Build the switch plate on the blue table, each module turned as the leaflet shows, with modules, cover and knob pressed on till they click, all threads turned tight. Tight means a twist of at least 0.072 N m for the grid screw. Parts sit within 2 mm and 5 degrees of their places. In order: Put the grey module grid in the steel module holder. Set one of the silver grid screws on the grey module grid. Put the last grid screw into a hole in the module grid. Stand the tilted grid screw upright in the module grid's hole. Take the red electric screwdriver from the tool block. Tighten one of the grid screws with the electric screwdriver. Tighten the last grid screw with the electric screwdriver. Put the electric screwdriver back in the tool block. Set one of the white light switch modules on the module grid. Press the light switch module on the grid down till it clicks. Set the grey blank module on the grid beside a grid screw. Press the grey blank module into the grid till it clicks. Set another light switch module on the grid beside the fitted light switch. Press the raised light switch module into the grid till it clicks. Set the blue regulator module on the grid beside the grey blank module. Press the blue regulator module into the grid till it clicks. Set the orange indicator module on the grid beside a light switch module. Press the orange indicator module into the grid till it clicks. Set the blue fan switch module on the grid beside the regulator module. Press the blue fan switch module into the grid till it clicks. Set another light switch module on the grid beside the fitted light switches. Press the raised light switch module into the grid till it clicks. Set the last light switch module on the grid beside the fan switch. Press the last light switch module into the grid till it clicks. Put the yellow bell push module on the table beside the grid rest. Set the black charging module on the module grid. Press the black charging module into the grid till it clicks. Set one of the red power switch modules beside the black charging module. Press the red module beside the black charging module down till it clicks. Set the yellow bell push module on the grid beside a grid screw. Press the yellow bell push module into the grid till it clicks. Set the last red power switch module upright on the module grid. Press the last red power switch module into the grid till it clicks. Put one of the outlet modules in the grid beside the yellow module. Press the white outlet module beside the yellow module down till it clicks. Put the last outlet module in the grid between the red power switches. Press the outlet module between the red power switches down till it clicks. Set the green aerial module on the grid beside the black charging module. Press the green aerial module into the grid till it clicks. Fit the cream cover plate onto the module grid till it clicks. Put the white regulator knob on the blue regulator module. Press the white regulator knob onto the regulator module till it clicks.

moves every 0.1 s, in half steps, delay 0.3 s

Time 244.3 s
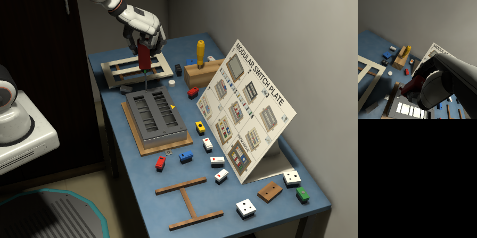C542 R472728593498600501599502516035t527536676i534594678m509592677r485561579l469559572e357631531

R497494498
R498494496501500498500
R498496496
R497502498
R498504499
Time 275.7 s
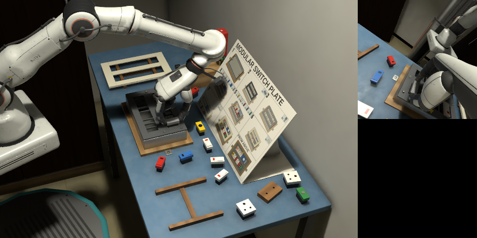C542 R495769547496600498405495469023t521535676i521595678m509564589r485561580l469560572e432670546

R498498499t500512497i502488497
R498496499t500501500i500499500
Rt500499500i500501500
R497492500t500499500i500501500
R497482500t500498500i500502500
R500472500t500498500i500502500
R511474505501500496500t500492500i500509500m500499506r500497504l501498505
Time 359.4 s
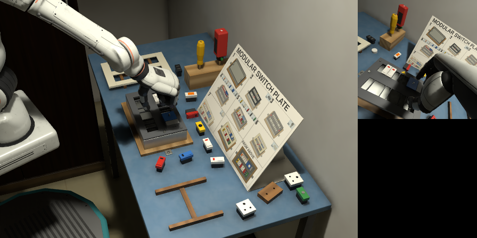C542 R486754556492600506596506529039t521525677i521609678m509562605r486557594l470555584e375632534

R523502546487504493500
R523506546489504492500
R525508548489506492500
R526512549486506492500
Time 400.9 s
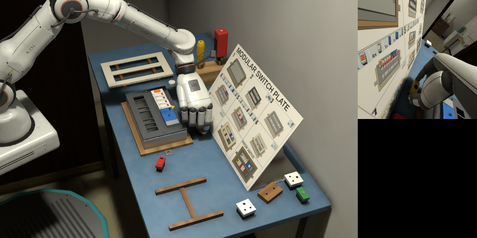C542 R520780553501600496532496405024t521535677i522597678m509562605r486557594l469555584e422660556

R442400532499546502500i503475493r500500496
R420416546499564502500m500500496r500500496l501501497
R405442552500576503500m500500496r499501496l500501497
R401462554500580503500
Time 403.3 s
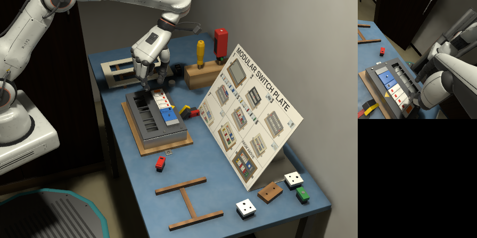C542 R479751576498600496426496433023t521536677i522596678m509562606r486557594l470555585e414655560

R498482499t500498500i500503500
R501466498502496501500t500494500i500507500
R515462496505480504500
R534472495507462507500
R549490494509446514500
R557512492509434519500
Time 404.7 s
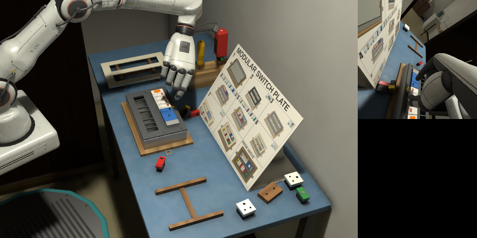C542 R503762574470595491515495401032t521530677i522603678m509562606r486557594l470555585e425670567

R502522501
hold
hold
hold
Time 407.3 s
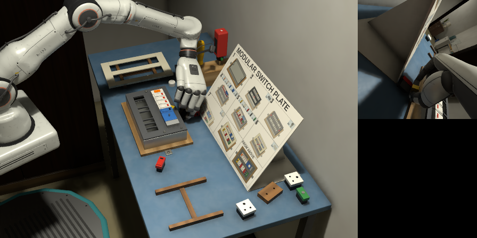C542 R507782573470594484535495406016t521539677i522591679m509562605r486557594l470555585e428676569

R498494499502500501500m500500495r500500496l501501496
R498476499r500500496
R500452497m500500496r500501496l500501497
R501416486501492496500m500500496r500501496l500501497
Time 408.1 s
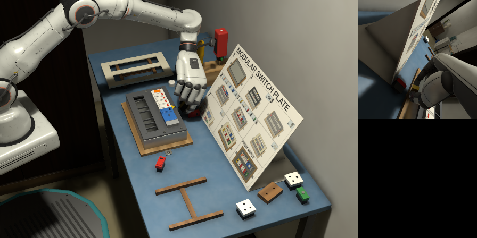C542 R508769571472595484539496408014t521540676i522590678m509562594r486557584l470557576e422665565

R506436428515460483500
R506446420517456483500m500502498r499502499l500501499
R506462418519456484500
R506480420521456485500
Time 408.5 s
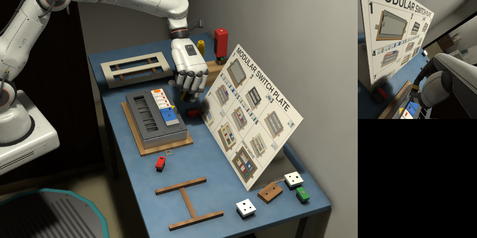C542 R510751559485598486561498421015t521540676i522590678m509562591r486558581l469559573e405645551

R506494423522458486500t502517496r500502499
R505504435520464490500
R506510445516472492500
R505514452513476492500
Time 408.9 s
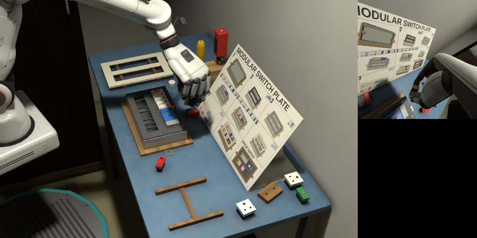C542 R512745543498600499584501446015t521540676i522590678m509564589r486560580l469559572e390636538

R506516458512478494500
R505520462511482495500
R505520466510484497500
R504522468511484498500
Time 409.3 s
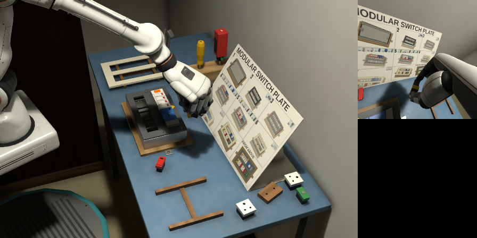C542 R514747532502599510594502466015t522540676i522590678m509564589r486561579l469559572e388635532

R505524469510486500500
R505526469508486499500
R505534469511482498500
R505542466513480499500
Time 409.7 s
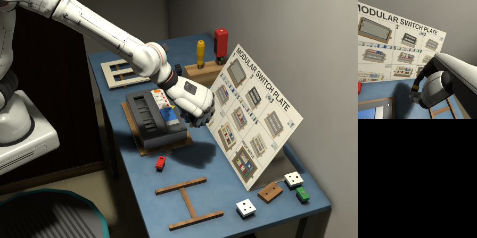C542 R515752525501598518598503478015t522540676i522590678m509564589r486561579l469559572e393637528

R507560463513480499500
R507586463513480499500
R505596469511484498500
R503578482507492497500
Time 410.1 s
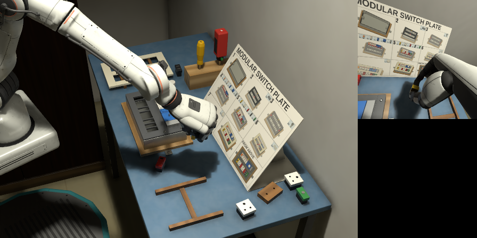C542 R516760518498597525600504492015t522540676i522590678m509564589r486561579l469559572e402642521

R501544496
R497518500
R496502502500500500500
hold
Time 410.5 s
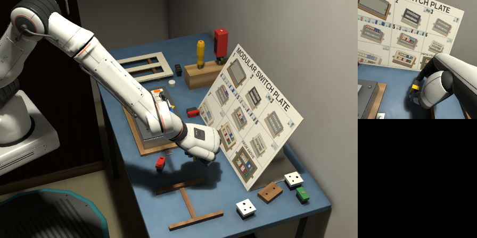C542 R517778513495595530600504503015t522540676i522590678m509564589r486561579l469559572e413651514

hold
R499506502
R498514503
R498514503
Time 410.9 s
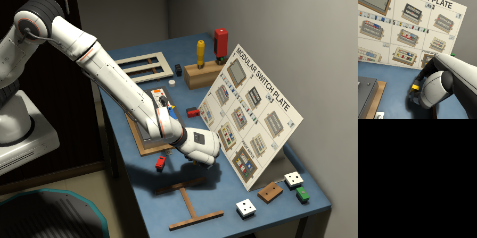C542 R517779513495595531600504503015t522540676i522590678m509564589r486561579l469559572e413651514

R499510502
R500506500
R497504500
R497502500
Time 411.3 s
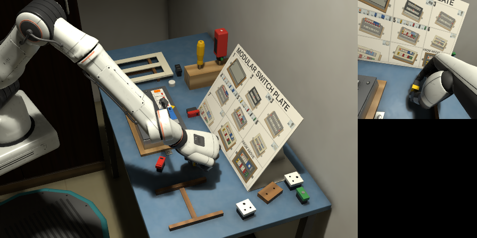C542 R517782513495595531600504503015t522540676i522590678m509564589r486561579l469559572e414652513

R497502500
hold
hold
Rt500508498i501492498
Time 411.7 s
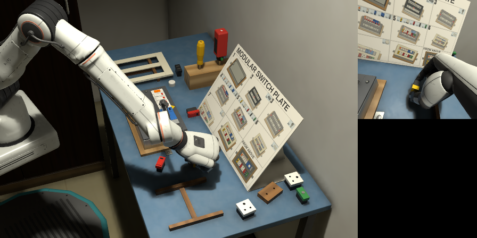C542 R517783513495595531600504503015t522540676i522590678m509564589r486561579l469559572e415653513

R499498502t499500500i500499500
Rt500499500i500501500
R499496502t500499500i500502500
Rt500498500i500502500
Rt500498500i500502500
Rt500492500i500509500m500499506r500498505l501498504
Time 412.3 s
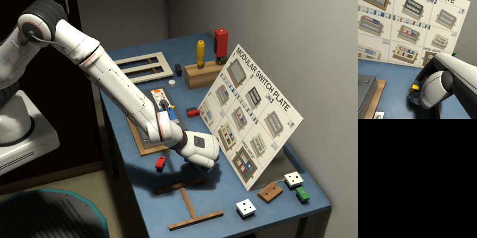C542 R517783513495595531600504503018t521538677i521592678m509564589r486561579l469559572e415653513

R497496500t500491500i500511500l500498504
R497488500t500493500m500498511r500497510l501497508
R497478500m500499510l500499505
R497466500r500500505l500500505
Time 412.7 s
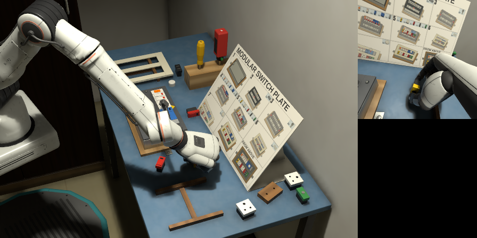C542 R517783513495595531600504503029t521532677i521600678m509563594r486559583l469558575e415653513

R497462500m499500505r500500503l500500502
R497476500r500500503l501500502
Rl501500502
R499498502r500500502l501500502
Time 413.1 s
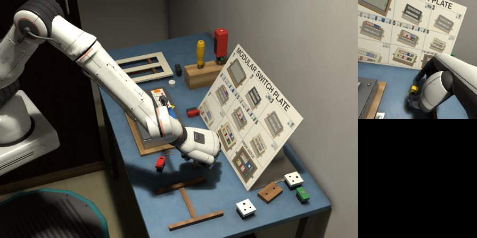C542 R517777513495595531600504502033t521529677i521604678m509562604r486558591l469557581e412650514

Rl500499502
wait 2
R498478499t500505500i499495500l501500500
R497460500
R497452500t500505500i500495500
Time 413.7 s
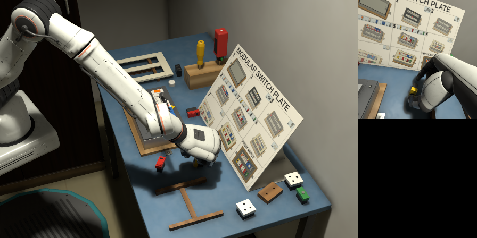C542 R517776513495595531600504503033t521528677i522604678m508561605r486558594l469555584e411650514

R498456503t500504500i500494500
R498470503504504501500t500499500i500498500
R498486506509510504500t500504499i500494499m500501499r500500499l500500499
R497498508513512507500t500502500i500497500m500501501r500499500l500500501
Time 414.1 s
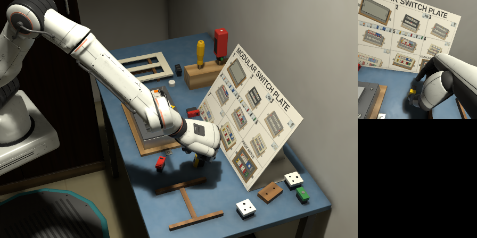C542 R517768513496595531600504502026t521534677i521600678m508561605r486558594l470556584e407646516

R497498508513512507500t500504499i500495499m500501500l501500500
R498496506514514505500t501508499i501491498m500500497r500500497l500500498
R499496509515518506500t500501500i500498500m500500501r499500500l501500500
R497496510519520509500t500504499i500495499m500500499r500501499l500500499
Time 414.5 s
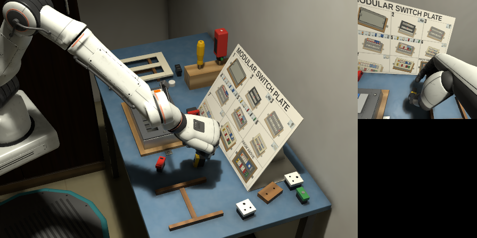C542 R517766515495593537600507496021t521537676i522596678m509562605r486557593l470556584e407646516

R497494510520522510500t499496501i499505501m500500503r500500502l500500502
R497494510523524512500
R499492512525526513500
R500492510528532516500
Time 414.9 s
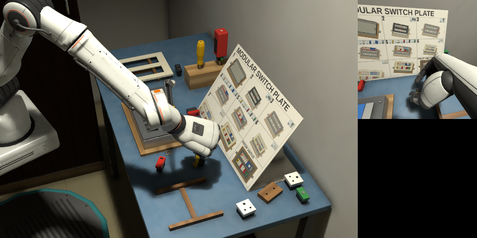C542 R517765517496587550598514483014t522541676i522591677m509562604r486557593l470556584e407646515

R500490510533536516500
R502490511536538519500
R502488511538540523500
R504488508541544525500
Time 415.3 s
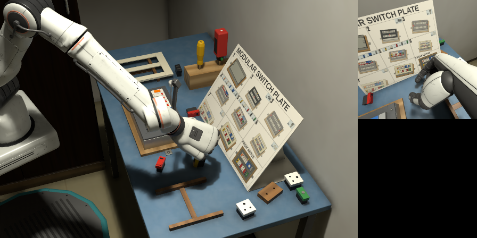C542 R517763520500574567589530466020t521538677i522595678m509562606r486557594l470556585e407647515

R505488504543548526500
R507490500546550529500
R506490499546552531500
R506494495550552534500
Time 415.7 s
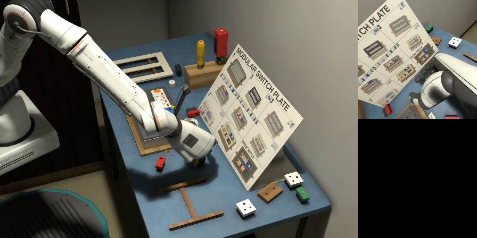C542 R519760523515552584568557453020t521538677i522595678m509562606r486557594l470556585e407647514

R506494492553554536500
R504498491553554539500
R501500488552556540500
R501504486552556540500
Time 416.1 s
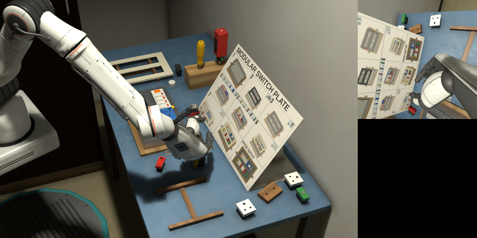C542 R522757523541526587531586460020t521538677i522595678m509562606r486557594l470556585e408648512

R499506484554554542500
R495510484553550543500
R491512486551548542500
R489512487550548544500
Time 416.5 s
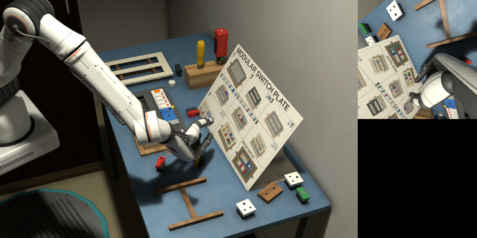C542 R525756519571511570491599494020t521538677i522595678m509562606r486557594l470556585e408648511

R487512491548546542500
R486512492546542539500
R485514494543538536500
R484514498542536538500
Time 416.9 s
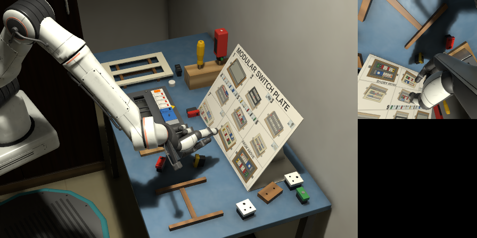C542 R524759514589515543466585540020t521538677i522595678m509562606r486557594l470556585e408648510

R483512500539532535500
R482510501536530531500m499500500
R483508503533528529500
R485506504530524527500
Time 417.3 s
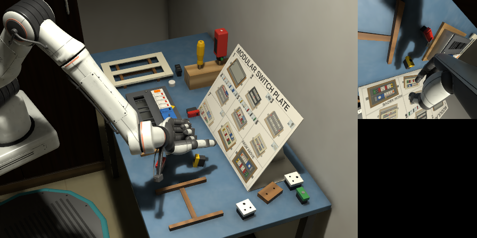C542 R521764512592531523463555575020t521538677i522595678m509562606r486557594l470556585e408649509

R485506504527520524500i500501500
R486504505522518521500
R489502505521516518500
R489502505518514516500
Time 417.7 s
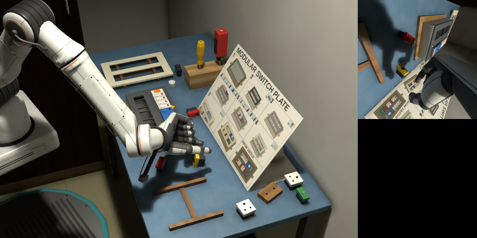C542 R518766512587547513471527592020t521537677i522595678m508562606r486557594l470556585e408650508

R489502505517512515500
R491500506513510512500i501500500m499500500
R492500504512508511500
R493498503510508510500
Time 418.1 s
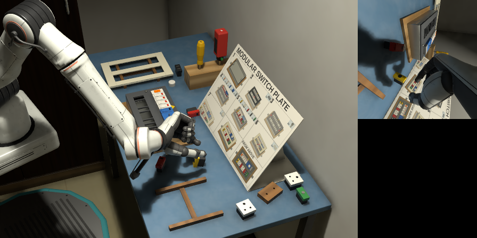C542 R515768513581558511480509598020t521537677i522595678m508562606r486557594l470556585e408650507

R493500503509508509500
R495514504506504505500m499500500
R499530502
R500538500
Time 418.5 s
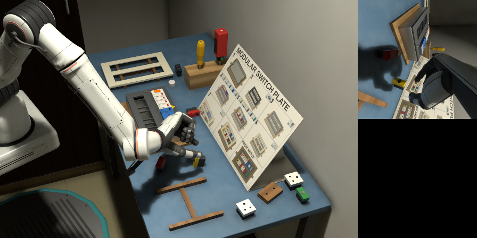C542 R513769513576563511487498599020t521537677i524595678m507562606r486557594l470556585e408650507

R499536502i501500500
R497522500m499500500
hold
hold
